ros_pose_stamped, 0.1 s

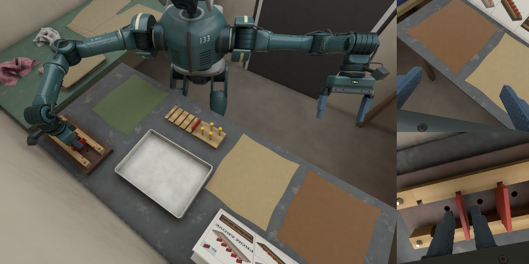R 523 -436 870, 0 0 -100, -49 -87 0, 24. L 422 520 1050, 67 0 -74, 0 -100 0, 110. Base. Camera 815 136 1576, -49 -9 -87, -12 99 -4
right_pose: {position: {x: 0.5235, y: -0.4358, z: 0.8696}, orientation: {x: 0.968, y: -0.252, z: 0.001, w: 0.000}}
right_gripper: {position: 0.0238}
left_pose: {position: {x: 0.4224, y: 0.5200, z: 1.0501}, orientation: {x: -0.933, y: 0.001, z: -0.361, w: 0.001}}
left_gripper: {position: 0.1100}
base: {forward: 0.0000, left: 0.0000, turn_left: 0.000}

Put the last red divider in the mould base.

right_pose: {position: {x: 0.5208, y: -0.4262, z: 0.8976}, orientation: {x: 0.969, y: -0.247, z: -0.002, w: -0.004}}
left_pose: {position: {x: 0.4222, y: 0.5202, z: 1.0497}, orientation: {x: -0.933, y: 0.001, z: -0.361, w: 0.001}}
